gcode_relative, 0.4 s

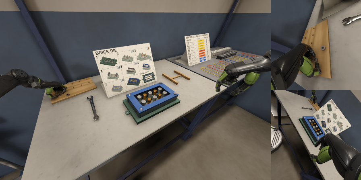R 401 -356 202, 0 0 -100, 50 87 0, 19, tips 15 23 124, 15 71 126, 7 43 74, -10 40 66, -21 40 60. L 587 503 8, 0 0 -100, -89 45 0, 15, tips 17 -26 106, 17 -68 107, 7 -43 74, -10 -40 66, -21 -39 60. Base. Camera 107 0 437, 78 0 -62, 0 -100 0

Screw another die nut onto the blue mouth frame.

T1 G91 G1 X0.3 Y-0.2 Z-0.2 A0.0 B0.0 C0.0 S19.2
T2 G91 G1 X0.0 Y0.0 Z0.0 A0.0 B0.0 C0.0 S6.3
T2 M100 (thumb) 0.0 -5.2 0.0
T2 M100 (index) 0.5 8.0 0.9
